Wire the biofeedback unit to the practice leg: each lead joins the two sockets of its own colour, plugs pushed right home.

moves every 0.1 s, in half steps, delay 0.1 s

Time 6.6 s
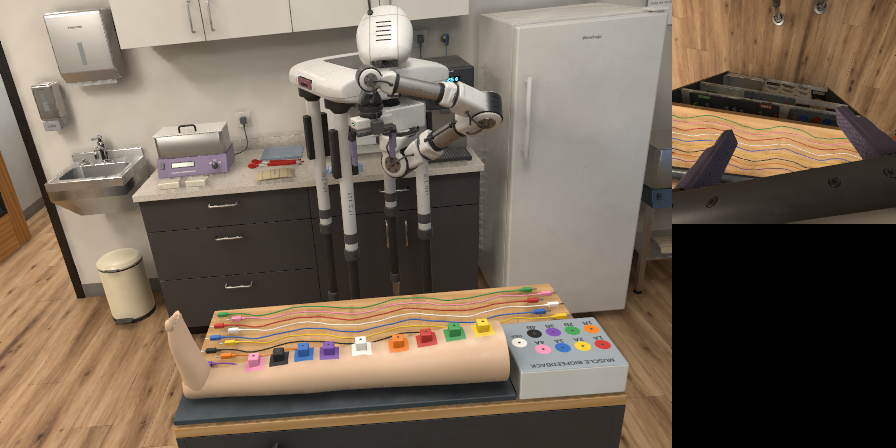C525 R515628627499600500592501538110e599603642

hold
R500494500
R500482500e500482500
R500470500e500468500
R500466500e502464499
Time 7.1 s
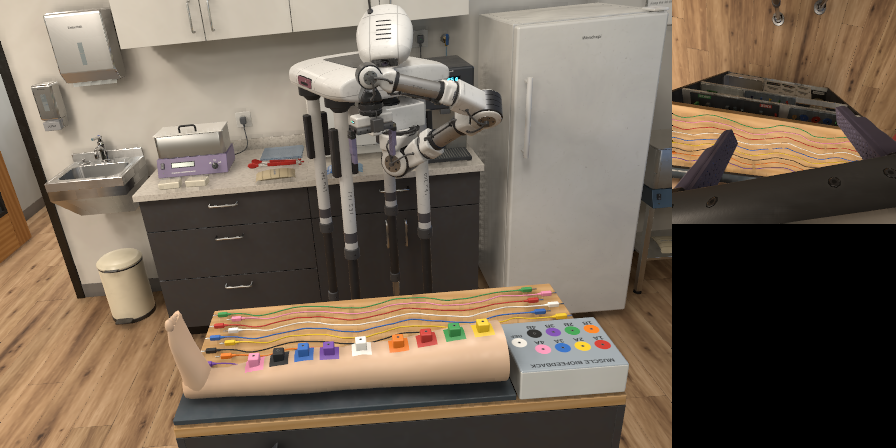C525 R515625627499600500592501538110e598602642

R500478500e502478499
R500492500
hold
hold
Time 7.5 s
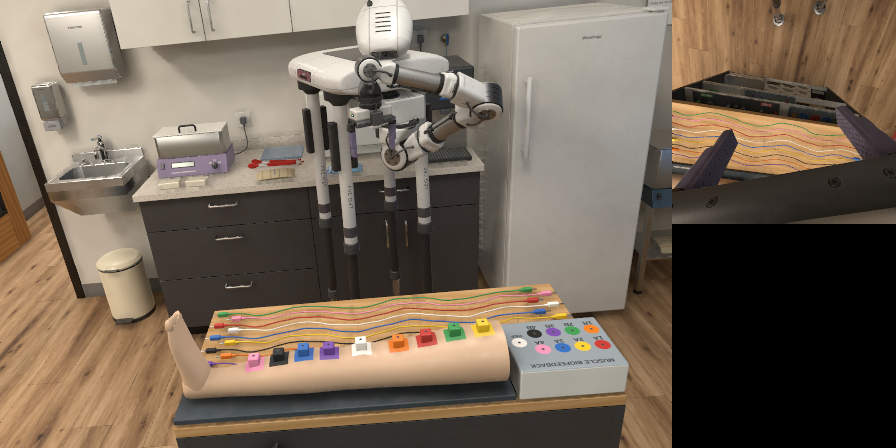C525 R515621627499600500592501538110e599597641

hold
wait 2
R495496503501500502500
R490492507502502504500e496504491
R486488511501502506500e492508484
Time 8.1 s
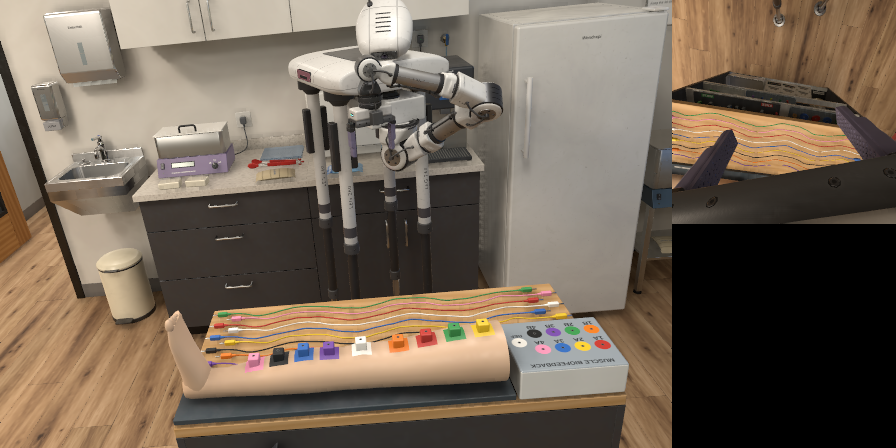C525 R515621628499600500592501538110e598597641

R480484514502502508500e490510480
R476480519503504510500e486512476
R473476522505506511500e483516470
R471472527506506513500e479518466
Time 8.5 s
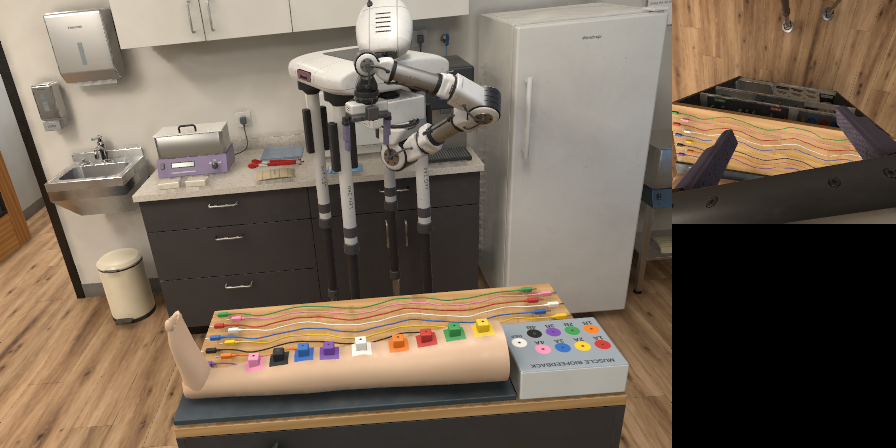C525 R511617631493600502593506536110e596599638

R468468531507506514500e474518461
R468464535511506517500e471522459
R469460542513508518500e465526455
R473458544513510518500e459528453
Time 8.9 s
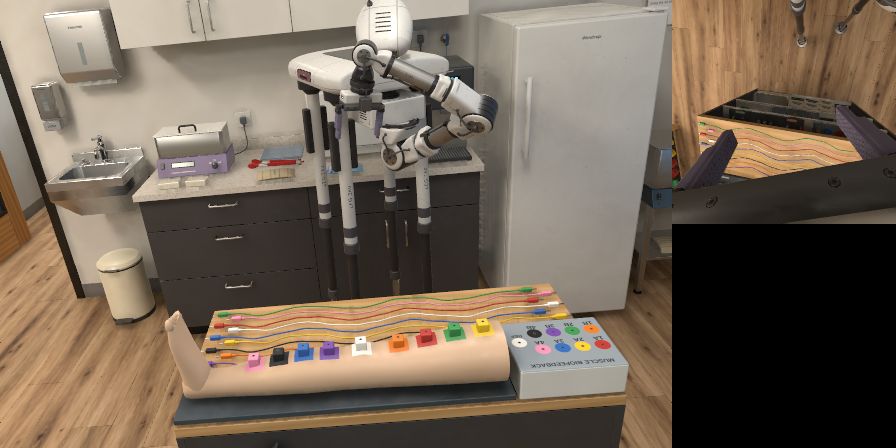C525 R505610638482598508594514533110e591602630

R477454549516512519500e453532449
R483450551520512517500e446532449
R488448553524514517500e440534449
R494448552526516516500e433536450
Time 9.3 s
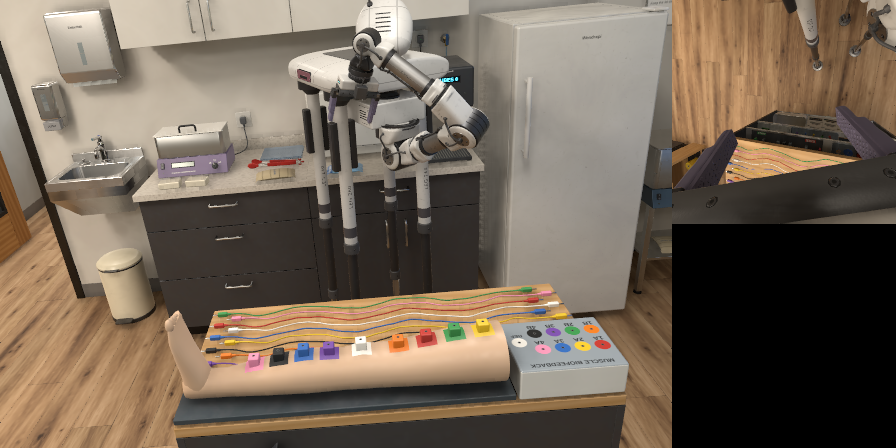C525 R501600648471593522594523527110e582608620

R502446550528518515500e425540452
R512446548530518512500e417542454
R520446541534520510500e410546457
R528448531535524507500e404548462
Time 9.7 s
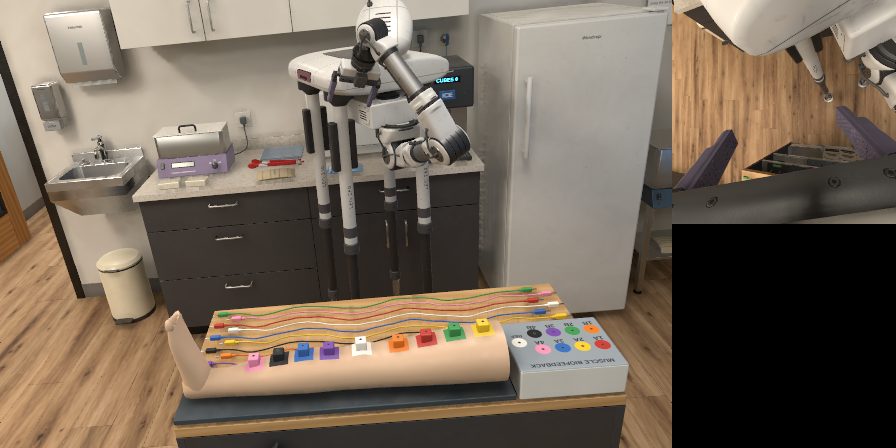C525 R502589659466583544594527520110e567616610

R535452521536526505500e396550469
R539456512538528501500e390552476
R542462499539532499500e387554484
R541468484539534494500e383556493
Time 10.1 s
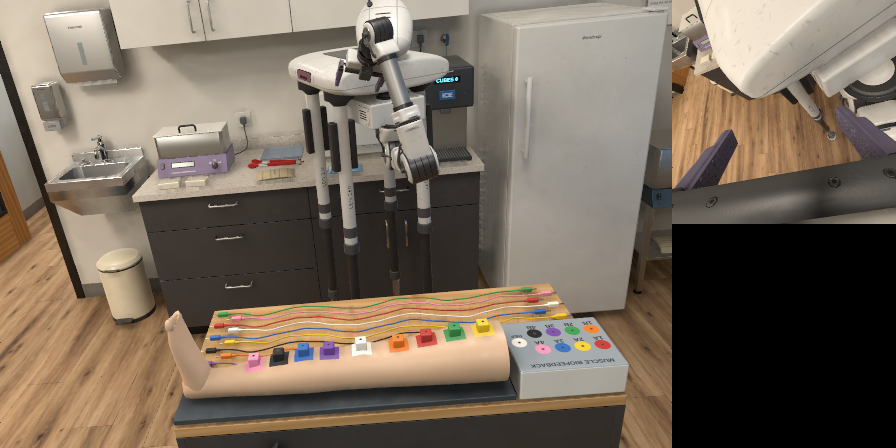C525 R510579662475567570596526509110e546626604

R541476471538536490500e381554503
R537484457537538489500e377558513
R534494448536542487500e378560524
R533500439532546484500e379554535
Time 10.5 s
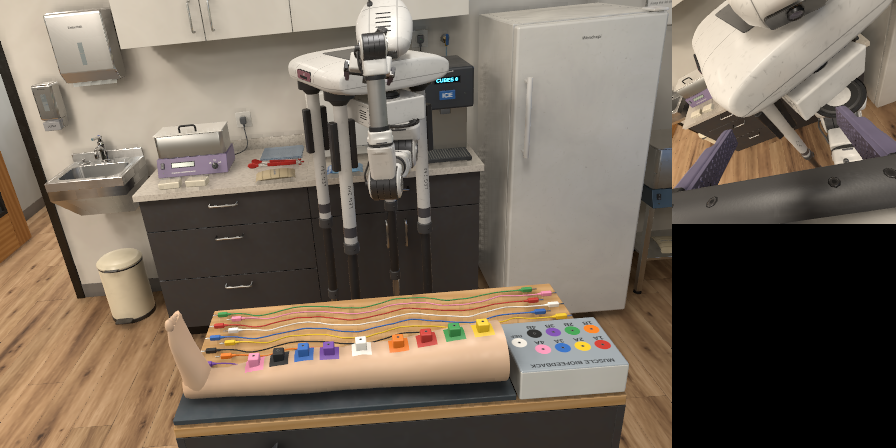C525 R519575655499547589597521490110e522637604

R540504436529552486500e383544544
R556506433526560489500e384532554
R580512423520570495500e389520563
R604524407511578504500e396498569
